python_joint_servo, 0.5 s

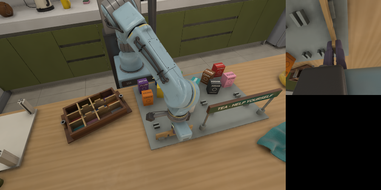R joints 12 46 31 86 -45 65 -81, 636 64 51, 1 0 -100, 100 0 1, 5. Torso joints 429. Base. Camera 899 -95 555, -68 13 -72, 24 97 -6
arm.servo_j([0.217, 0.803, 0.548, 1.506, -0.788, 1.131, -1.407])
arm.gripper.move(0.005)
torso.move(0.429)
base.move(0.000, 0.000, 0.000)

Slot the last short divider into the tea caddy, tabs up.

arm.servo_j([0.242, 0.743, 0.560, 1.518, -0.769, 1.180, -1.437])
arm.gripper.move(0.002)
